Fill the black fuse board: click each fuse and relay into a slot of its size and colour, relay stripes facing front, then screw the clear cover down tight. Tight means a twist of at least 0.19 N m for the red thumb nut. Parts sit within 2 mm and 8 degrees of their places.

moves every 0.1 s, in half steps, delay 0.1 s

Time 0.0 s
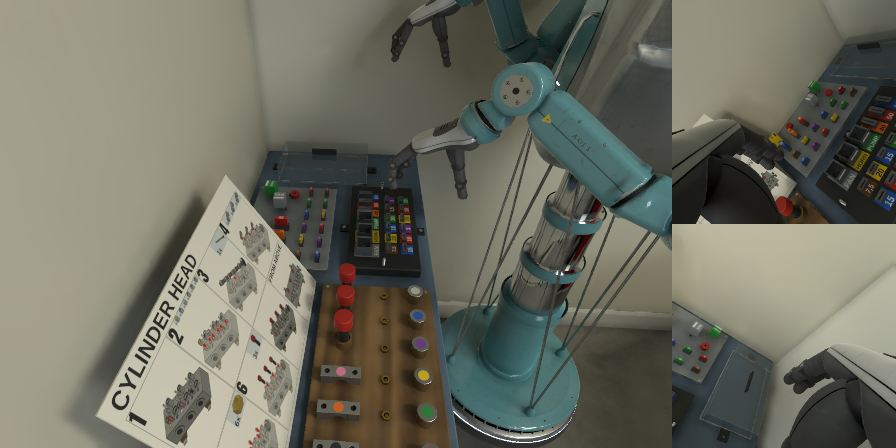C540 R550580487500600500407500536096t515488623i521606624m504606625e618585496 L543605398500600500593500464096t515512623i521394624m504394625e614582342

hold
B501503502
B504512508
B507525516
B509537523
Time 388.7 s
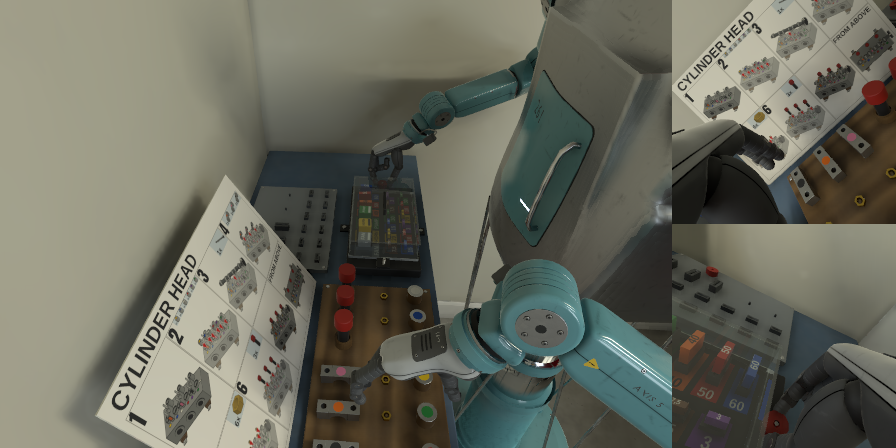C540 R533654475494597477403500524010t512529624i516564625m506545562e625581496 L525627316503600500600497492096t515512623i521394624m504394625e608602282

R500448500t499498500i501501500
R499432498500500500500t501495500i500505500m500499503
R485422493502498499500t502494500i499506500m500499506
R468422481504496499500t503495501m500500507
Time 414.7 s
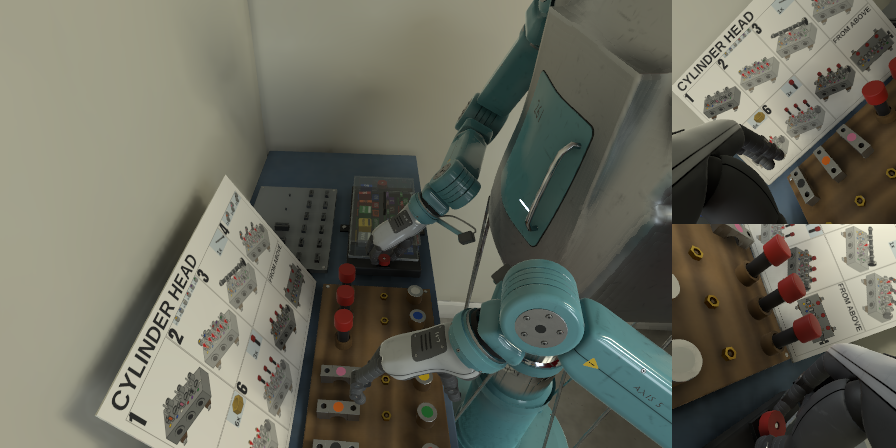C540 R527655404491596527405500468010t516527624i516562626m506543574e585607465 L525627316503600500600497492096t515512623i521394624m504394625e608602281

Rt501523493i503479491
Rt502524492i504478491m500500497
Rm500500497
Rm500500497
Ri502478491m500500497
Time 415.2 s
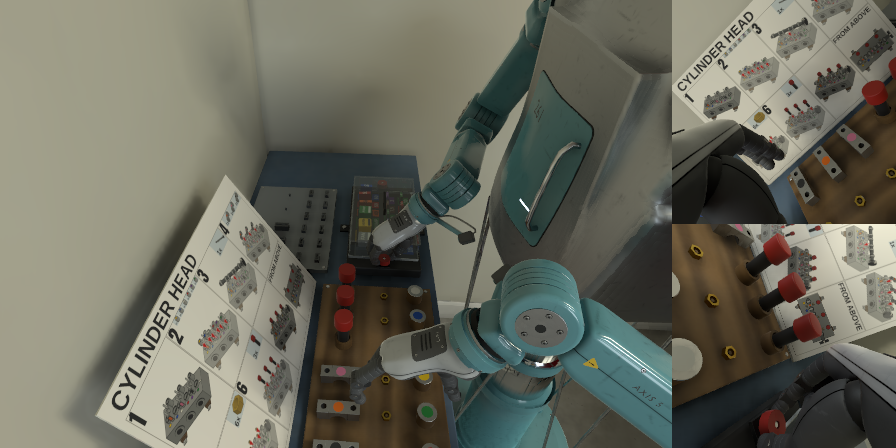C540 R527655404491596528405500468009t515528624i518562625m506544570e585607466 L525627316503600500600497492096t515512623i521394624m504394625e608602281

R501498497500508500500m500500497
R498498497500516500500
R498498497500522500500t504523492m500500497
R499498498500524500500
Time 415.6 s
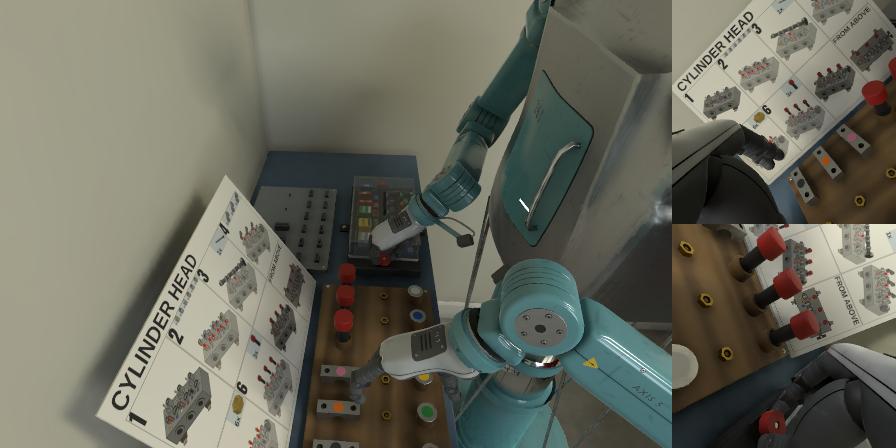C540 R527655404493596528402500478009t515528624i517561625m506544567e585608462 L525627316503600500600497492096t515512623i521394624m504394625e608602281

R499498498500526500500m500500497
R498498497500528500500
R498498497500528500500
R498498497500528500500m500501499
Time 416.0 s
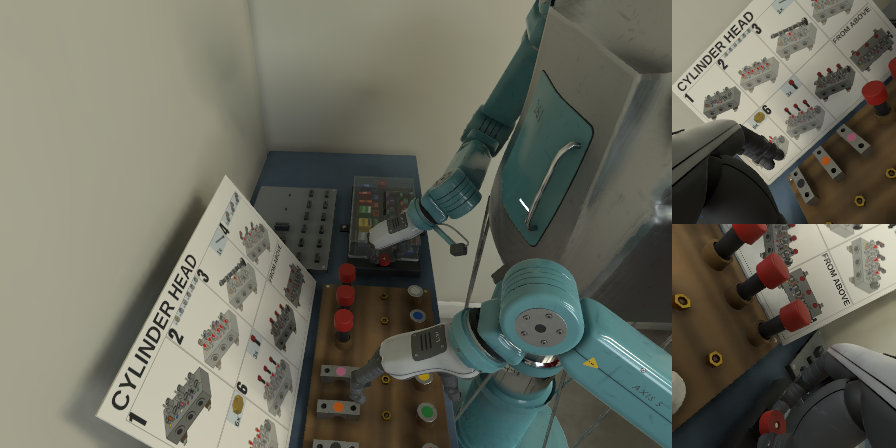C540 R527655404498596529400500495009t515528624i517561625m507544564e586610457 L525627316503600500600497492096t515512623i521394624m504394625e608602281

R497498499500528500500
R499498498500528500500e494504470
R498498497500528500500
R496498498500526500500
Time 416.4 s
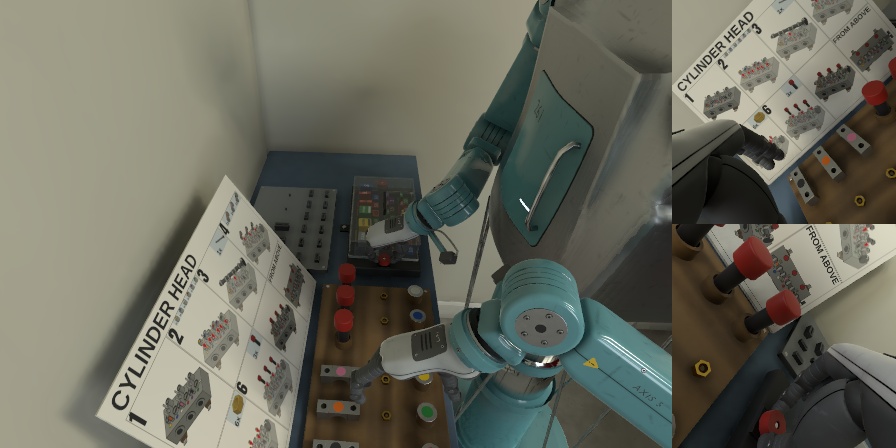C540 R527655404505596529402500518009t515528624i517561625m506545563e586611449 L525627316503600500600497492096t515512623i521394624m504394625e608602281

R496498498500524500500t505523492
R498498497500520500500
R499498498500512500500
hold
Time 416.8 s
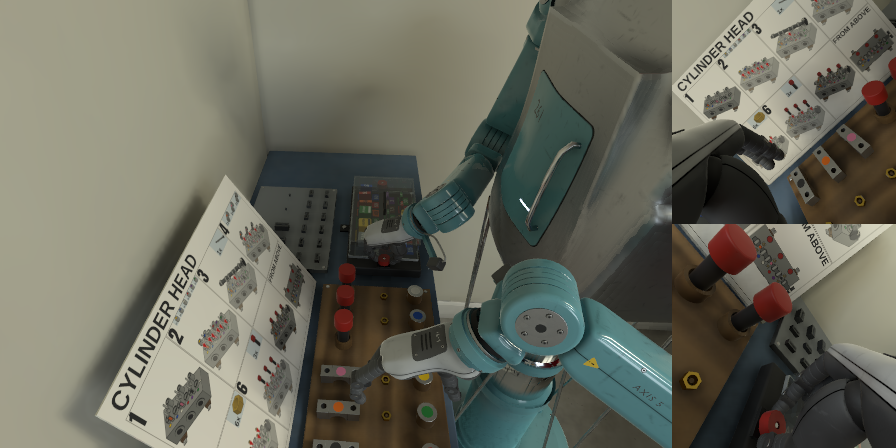C540 R527655404509596528405500531010t515528624i517561625m506545563e586612445 L525627316503600500600497492096t515512623i521394624m504394625e608602281

hold
R499498496500484500500t503518495i501484494
R499498496500468500500t501506499i500494499
R501498497498456501500t500499500i501500500
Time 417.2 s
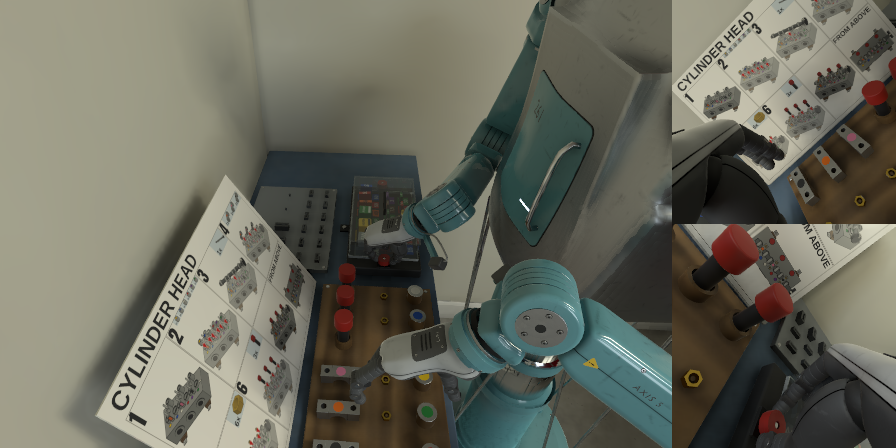C540 R527655404506596529402500521010t516528624i516562625m507545563e586612447 L525627316503600500600497492096t515512623i521394624m504394625e608602281

R501498497498448501500t499499500i501501500
R502500499500442500500t499498500i501502500
R503500501500442500500t499498500i500502500e487478570
R504500502500442500500t499497500i500503500
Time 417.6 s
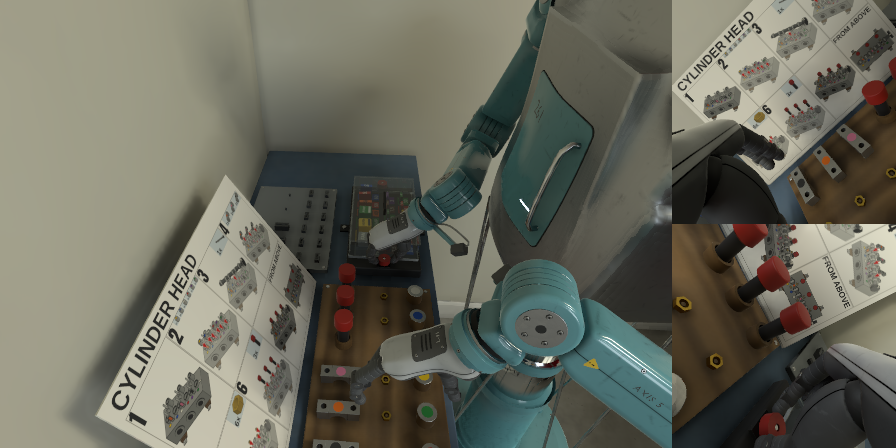C540 R527655403494596528402499481014t516525625i517564626m507545563e585608461 L525627316503600500600497492096t515512623i521394624m504394625e608602281

R504500502500446500500t499498499
R503500501499466498500
Rt499500500i500502500m500499503
hold
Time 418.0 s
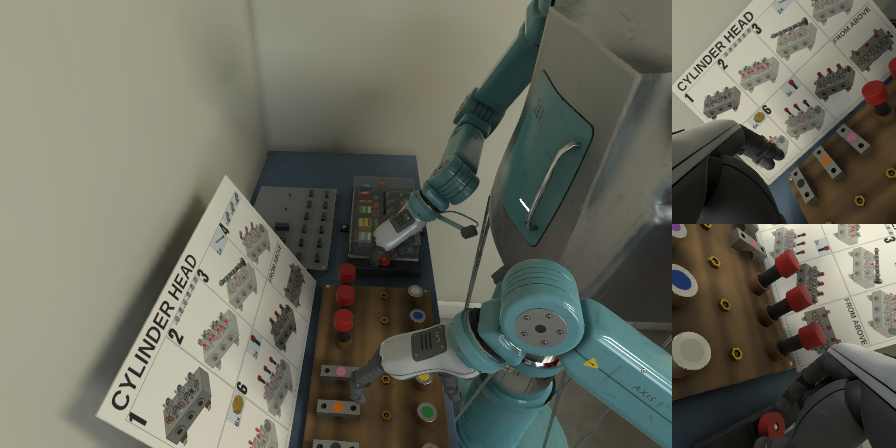C540 R527655403487596526410500456016t517524624i517567626m507544564e584605469 L525627316503600500600497492096t515512623i521394624m504394625e608602281

hold
hold
Rt498503500i498498500m500500509
Rt498505500i498496500
Ri499495500
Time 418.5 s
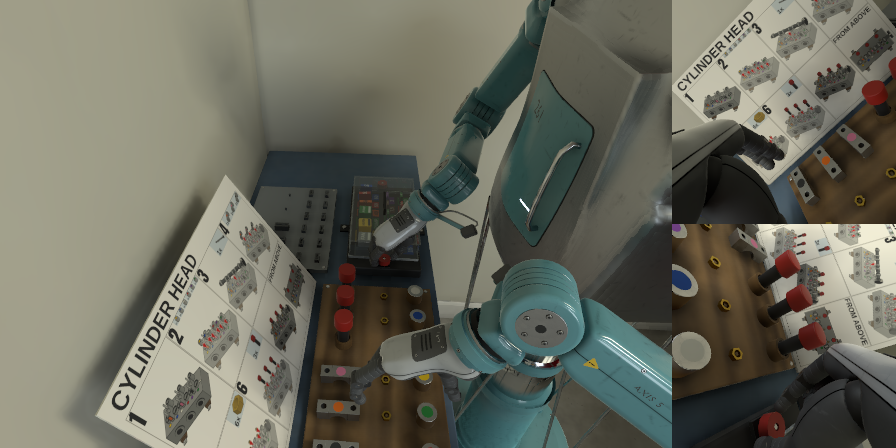C540 R527655403488596526410500457015t516525624i516567626m507543570e584605469 L525627316503600500600497492096t515512623i521394624m504394625e608602282

Rt499500500i500494500
Rt499499500i500494500
Rt500505499i501495499m500500499
Rt500516496i502488495m500500497
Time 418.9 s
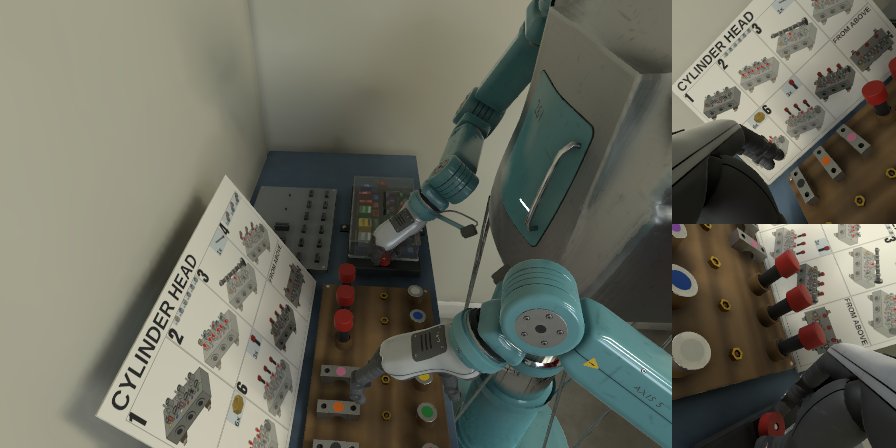C540 R527655403487596526410500457013t516525625i515562626m507544575e584605469 L525627316503600500600497492096t515512623i521394624m504394625e608602282

Rt501525493i503481492
Rt501523493m500500497
Rt501514496i502488496m500500497
R498500501500502500500t501511497i502491497m500500497
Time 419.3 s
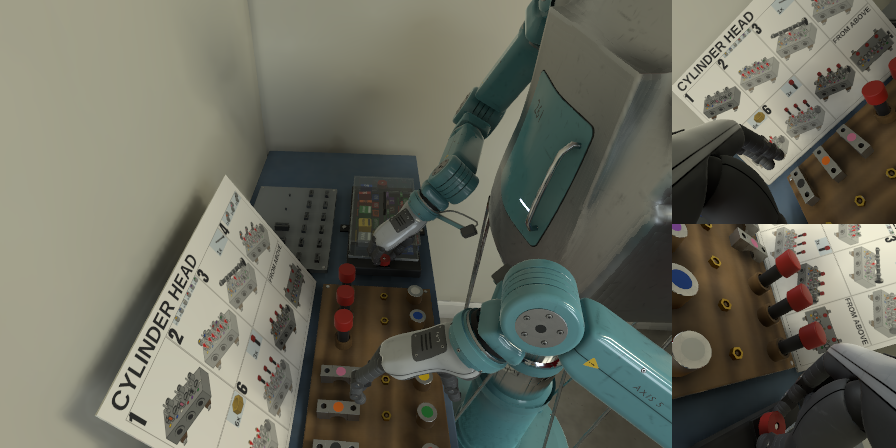C540 R527655403488596526410500457010t516528624i515562625m507544571e584605469 L525627316503600500600497492096t515512623i521394624m504394625e608602282

R498500501500510500500m500500497
R498500501501518502500m500500497
R498500501501526502500m500500497
R498500501500530500500
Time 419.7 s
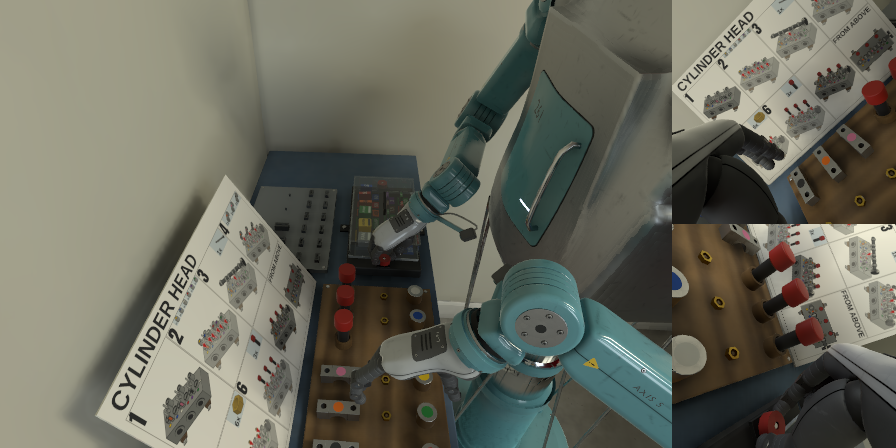C540 R527655403490596527405500468010t516527624i516562625m507544567e585607465 L525627316503600500600497492096t515512623i521394624m504394625e608602282

R498500501500532500500m500500497
R497500499500532500500
R497500499502532499500e498510462
R498500501502534499500m500501498
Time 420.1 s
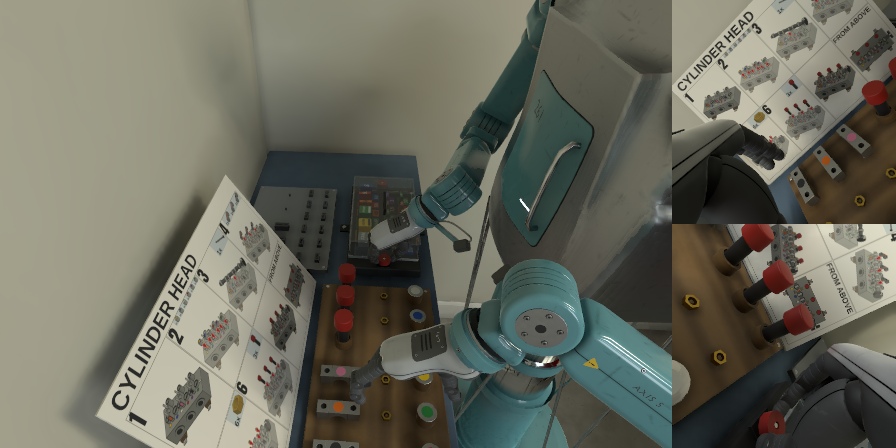C540 R527655403497596529400500491010t516528624i516562625m507544564e586609458 L525627316503600500600497492096t515512623i521394624m504394625e608602282

R498500501500534500500
R498500501500532500500
R498500501500532500500
R498500501500530500500
